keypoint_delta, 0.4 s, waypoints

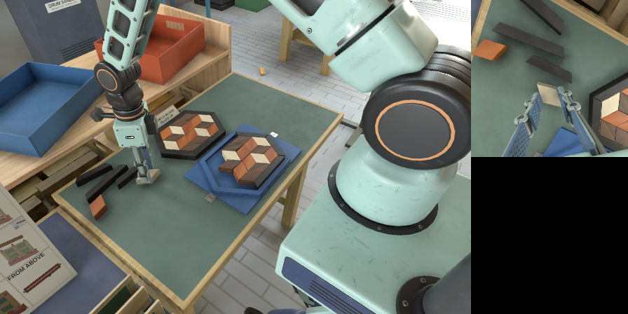R -231 590 538, -1 100 -1, -10 1 100, 33. Base. Camera 1343, 0 71 70, 100 0 0

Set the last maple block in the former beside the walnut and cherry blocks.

R524464500494500505510500496
